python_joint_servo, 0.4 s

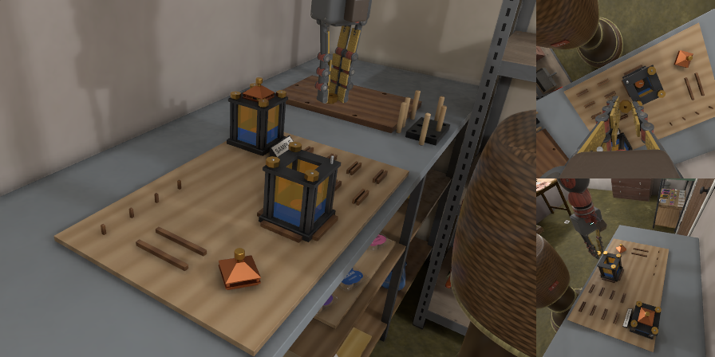R joints -24 -3 33 110 0 40 -141, 432 182 264, 1 0 -100, 26 97 0, 23. Torso joints 321. Camera -21 871 546, 56 -66 -50, -74 -67 5
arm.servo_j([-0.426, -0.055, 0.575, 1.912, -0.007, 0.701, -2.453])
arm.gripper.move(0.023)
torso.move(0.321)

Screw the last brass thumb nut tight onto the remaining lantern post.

arm.servo_j([-0.481, -0.087, 0.575, 1.946, 0.001, 0.709, -2.695])
arm.gripper.move(0.014)
